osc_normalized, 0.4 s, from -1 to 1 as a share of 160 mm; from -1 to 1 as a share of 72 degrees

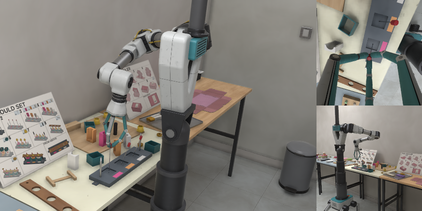R 306 -71 949, 11 5 -99, -92 39 -8, 7, tips 0 -9 198, 8 5 199, -10 6 199. Base. Camera -386 1265 1705, 32 -88 -35, -92 -38 9

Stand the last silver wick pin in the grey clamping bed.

[-0.013, 0.008, -0.076, 0.000, 0.000, 0.000, 1.00, 0.000, 0.000, 0.000, 0.000, 0.000, 0.000, 0.000, 0.000, 0.000, 0.000, 0.000, 0.000]
